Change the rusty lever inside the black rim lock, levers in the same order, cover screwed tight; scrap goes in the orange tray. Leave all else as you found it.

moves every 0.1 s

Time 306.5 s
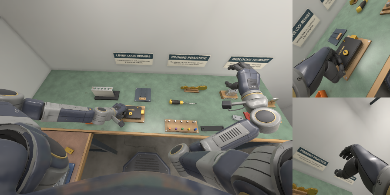C558 R595595344508564576507423564050t515514624i521579626m504579625r488580622l472582609e537627261 L462675329500600500441500419000t518463605i519444608m506456566r490458559l478459553e389574293 E503558

L501501499500556499500t501493497i502510495m500500498r500499498l500499499
L501501499501556500500
L501501499501556500500m500500498r500500498l500499498e519490523
L502501499500556500500e521502521
L503501498500556499500e519517515
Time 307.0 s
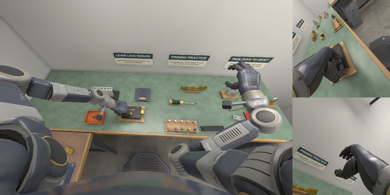C558 R595594344508564576507423564050t515514624i521579626m504579625r488580622l472582609e537627261 L462674329500600500401500511000t518463606i519444608m506456564r490457557l478458551e397563305 E503558

L502501498501556499500e517528509
L501501498501556500500e527525516
L501501498500556501500e536520521
L501502498500556501500
L501502498501556500500
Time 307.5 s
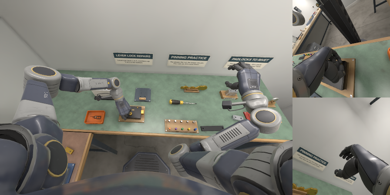C558 R595594344508564576507423564050t515514624i521579626m504579625r488580622l472582609e537627261 L462674328500600500461500592000t518464606i519445608m506456563r490458556l478458551e412573314 E503558

L501501498501556500500e541506518
L500501498500556500500t501492496m500499499
L500502498500555500500t500496498i501504497e535503511
L500502498500555500500t500500499i500499500m500501500e528503507
L501501498500527500500t500502500i500498500m500501501
